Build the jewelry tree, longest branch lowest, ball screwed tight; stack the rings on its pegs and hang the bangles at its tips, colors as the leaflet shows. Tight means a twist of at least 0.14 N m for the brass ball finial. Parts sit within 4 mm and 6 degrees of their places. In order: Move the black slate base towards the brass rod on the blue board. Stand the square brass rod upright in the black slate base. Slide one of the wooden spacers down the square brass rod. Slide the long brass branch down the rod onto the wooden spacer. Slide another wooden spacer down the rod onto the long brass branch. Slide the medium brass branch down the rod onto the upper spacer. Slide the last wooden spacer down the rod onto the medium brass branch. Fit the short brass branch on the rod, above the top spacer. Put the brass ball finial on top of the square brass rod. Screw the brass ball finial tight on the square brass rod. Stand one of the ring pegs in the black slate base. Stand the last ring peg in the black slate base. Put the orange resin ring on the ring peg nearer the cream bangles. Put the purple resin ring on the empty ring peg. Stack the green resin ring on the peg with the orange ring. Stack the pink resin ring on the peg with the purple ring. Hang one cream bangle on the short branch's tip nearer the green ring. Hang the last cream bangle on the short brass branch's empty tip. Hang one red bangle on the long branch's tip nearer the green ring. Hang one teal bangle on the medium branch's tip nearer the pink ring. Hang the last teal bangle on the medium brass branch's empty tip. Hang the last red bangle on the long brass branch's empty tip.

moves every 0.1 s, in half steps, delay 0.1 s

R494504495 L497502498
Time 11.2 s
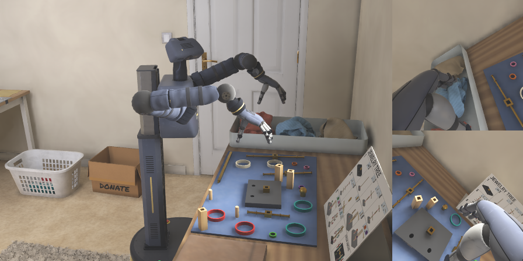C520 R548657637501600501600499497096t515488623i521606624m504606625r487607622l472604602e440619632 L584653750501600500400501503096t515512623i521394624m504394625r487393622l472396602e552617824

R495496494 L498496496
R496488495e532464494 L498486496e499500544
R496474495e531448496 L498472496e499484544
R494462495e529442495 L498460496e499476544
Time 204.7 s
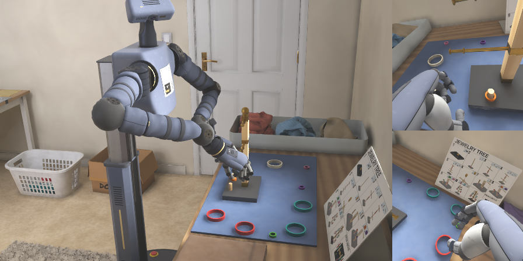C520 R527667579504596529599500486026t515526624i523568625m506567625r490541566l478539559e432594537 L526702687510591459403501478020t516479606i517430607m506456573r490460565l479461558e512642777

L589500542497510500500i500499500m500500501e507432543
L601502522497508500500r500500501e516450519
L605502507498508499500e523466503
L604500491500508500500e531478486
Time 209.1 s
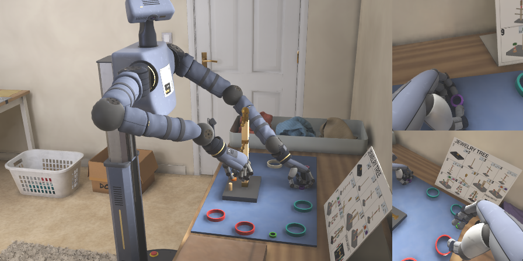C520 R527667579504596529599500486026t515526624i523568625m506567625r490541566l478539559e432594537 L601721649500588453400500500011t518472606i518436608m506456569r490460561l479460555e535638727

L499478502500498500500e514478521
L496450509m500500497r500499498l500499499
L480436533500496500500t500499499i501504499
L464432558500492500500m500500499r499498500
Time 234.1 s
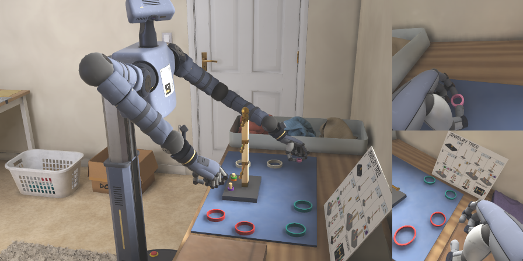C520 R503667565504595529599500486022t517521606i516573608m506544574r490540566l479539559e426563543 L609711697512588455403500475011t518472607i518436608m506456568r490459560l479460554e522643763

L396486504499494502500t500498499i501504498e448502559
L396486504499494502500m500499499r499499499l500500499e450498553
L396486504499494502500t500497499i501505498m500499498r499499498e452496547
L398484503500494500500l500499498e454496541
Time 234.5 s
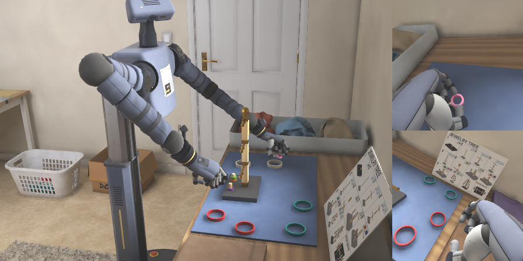C520 R503667565504595529599500486022t517521606i516573608m506544574r490540566l479539559e426563543 L586706699514588456405500470011t518471606i518436608m506456567r490459560l479460554e510644776

L396486499500494500500m500500498r500499498e456498535
L396486494499494502500e459500527
L397486487499492502500e462508517
L397486480500490500500e465518503
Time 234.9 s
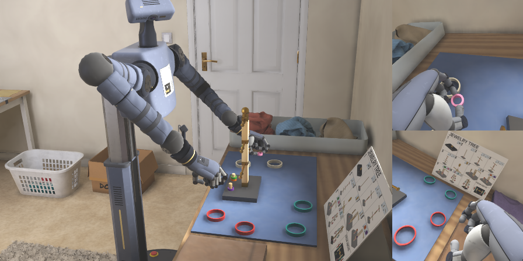C520 R503667565504595529599500486022t517521606i516573608m506544574r490540566l479539559e426563543 L561701698517588456407501464011t518471607i518436608m506456565r490458558l478459552e500644783

L401484468502490501500
L408484453500490503500
L418486436499488502500
L431486422500486500500e480570414
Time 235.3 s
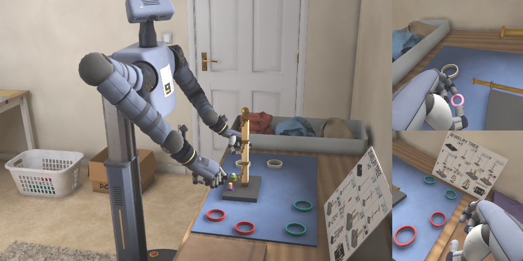C520 R503667565504596529599500486022t517521606i516573608m506544574r490540566l479539559e426563543 L541697690520588458410500457011t518471607i518436608m506456565r490458558l478459552e492651780

L450488410500486500500e489570392
L465490401500486500500e493564377
L472494398502484501500t500498499i501504499e492552368
L475500398502482501500t499499499i500503499m500500501r500500501l500501501e490538367
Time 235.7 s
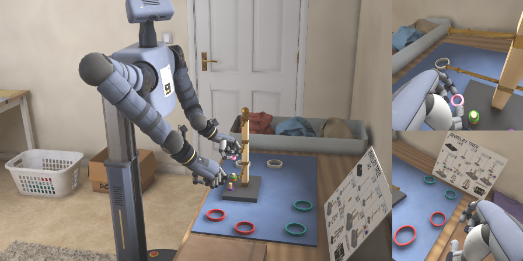C520 R503667565504596529599500486022t517521606i516573608m506544574r490540566l479539559e426563543 L531693670525588460415500447011t518471607i518436608m506456565r490458558l478459552e489666758

L479512399500480500500m500500502e486528369
L482524404500478500500t500499499r500501502l501501502e480518377
L488540423500478500500m500500502e478508400
L494552445500480500500e478500426
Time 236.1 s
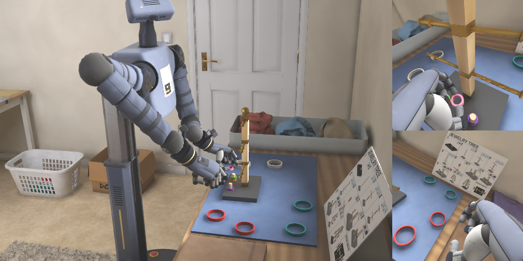C520 R503667565504596529599500486022t517521606i516573608m506544574r490540566l479539559e426563543 L527697649531588465425500434011t517471606i518436608m506456566r490458559l479460554e485673730

L497552470499486502500e484500458
L500540487497494500500
L500524497
L500508500500500500500
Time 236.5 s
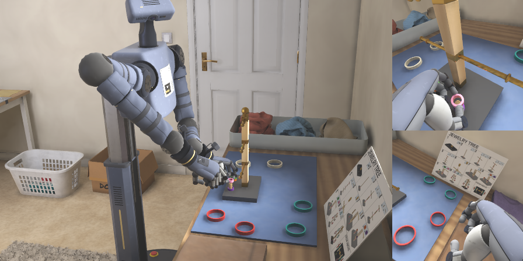C520 R503667565504596529599500486022t517521606i516573608m506544574r490540566l479539559e426563543 L526706643534588468431500427011t518471606i518436608m506456567r490459560l479460554e481673719

hold
L500502500
hold
L500510503
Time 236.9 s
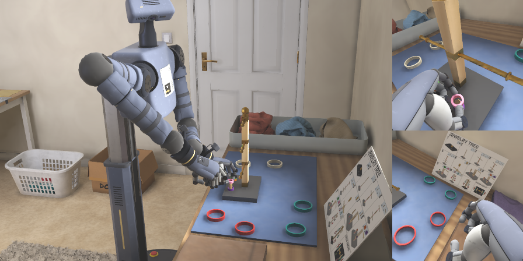C520 R503667565504595529599500486022t517521606i516573608m506544574r490540566l479539559e426563543 L526707643534588468431500427011t518471606i518436608m506456567r490459560l479460554e481673719

L500518503501500498500
L500524503
L499526502
L500524500
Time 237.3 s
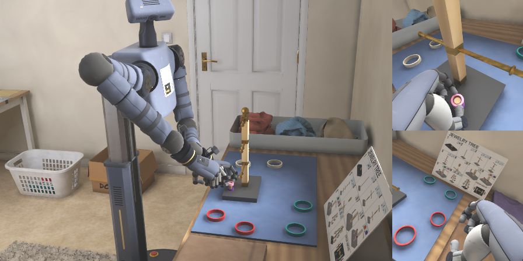C520 R503667565504596529599500486022t517521606i516573608m506544574r490540566l479539559e426563543 L526710643535588468431501427011t518471606i518436608m506456567r490459560l479460554e481673719

L500520500
hold
hold
hold
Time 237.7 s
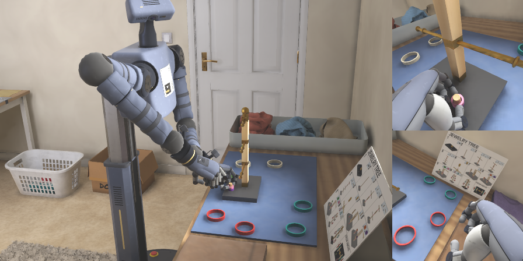C520 R503667565504596529599500486022t517521606i516573608m506544574r490540566l479539559e426563543 L526713643535588468431501427011t518471606i518436608m506456567r490459560l479460554e480673719

Li501502500
Lt499500500i500501500
Lt500502500i500499500
Lt500504500i500497499
Lt500505501i499496499
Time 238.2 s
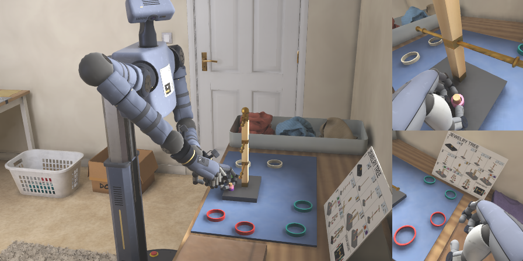C520 R503667565504595529599500486022t517521606i516573608m506544574r490540566l479539559e426563543 L526713643535588468431501427012t517472607i517435609m506456567r490459560l479460554e480673719

Lt499507500i499493500m500500502r500500502l500500501
Lt499504500i499494500m500501504r500501503l500500502
Lm500501505r500501504l500500503
Lm500500504r500501503
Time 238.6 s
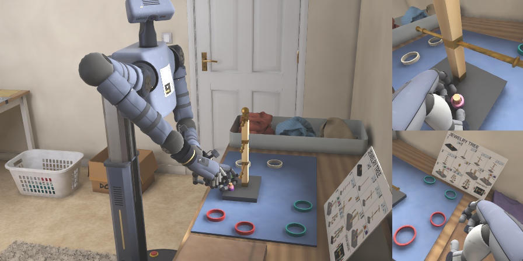C520 R503667565504595529599500486022t517521606i516573608m506544574r490540566l479539559e426563543 L526713643535588468431501427022t517479607i517428608m506456569r490459562l479460555e480673719

Lr500500502l500500502
Lm500500502r500500502
hold
Ll500501501
hold
L498488503
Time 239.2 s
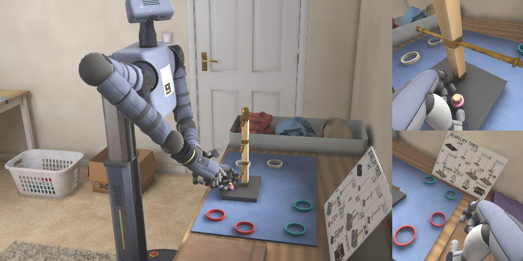C520 R503667565504595529599500486022t517521606i516573608m506544574r490540566l479539559e426563543 L526713643535588468431501427023t516479607i516427608m506457574r490460566l478461559e480673719

L497462508e510498507
L499440524502500501500t499508503i499492504
L505428549505500504500t499512511i499485515
L512434574507502508500t499518517i499482517
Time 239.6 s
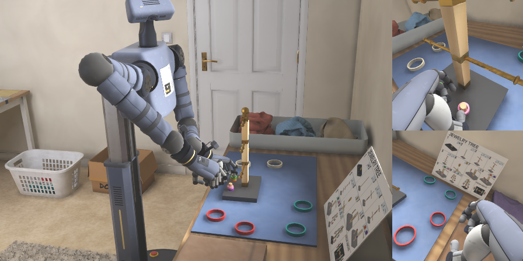C520 R503667565504595529599500486022t517521606i516573608m506544574r490540566l479539559e426563543 L526705646534589469431501428025t516481607i516425609m506457574r490460566l478461559e481673722

L520448590507502508500t501516514e525496567
L523466598505500506500t502510506i500493503e519494577
L525478602505500506500t500505501e486496578
L526486605506502505500e454498573
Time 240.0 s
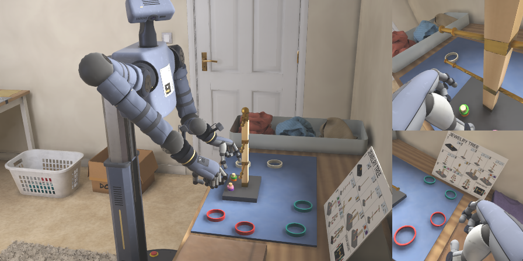C520 R503667565504595529599500486022t517521606i516573608m506544574r490540566l479539559e426563543 L530692667529592472430500428055t517501624i515405625m506457574r490460566l478461559e485672736

L526492605506502505500e439496567
L531498604505500504500t499501500e442492559
L541502601505500504500e472482564
R502502501 L556508592506500505500e506476565
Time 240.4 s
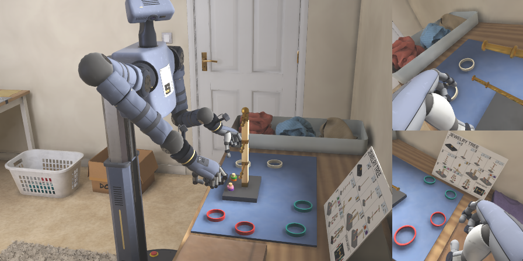C520 R503667565504595529599500486022t517521606i516573608m506544574r490540566l479539559e426563543 L536691691524594476429500429058t515503624i515404625m506457574r490460566l478461559e473671752

L572514580506500505500e527476553
L586520562505500504500e541482531
L595524540505500504500e553488510
L601526522505500504500e561492489
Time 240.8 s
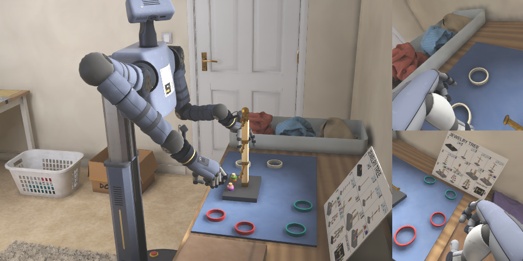C520 R503667565504596529599500486022t517521606i516573608m506544574r490540566l479539559e426563543 L553694707521596479429500430058t515503624i515404625m506457574r490460566l478461559e477666763

L604528511505500504500e565494477
L598530504e562496472
L587528501502500501500
L566528500502500501500
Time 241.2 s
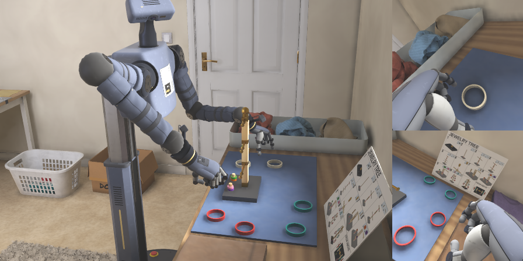C520 R503667565504596529599500486022t517521606i516573608m506544574r490540566l479539559e426563543 L575700709518597482429500430058t515503624i515404625m506457574r490460566l478461559e490665759

L541530499502500501500
L520524500
L506512499
hold
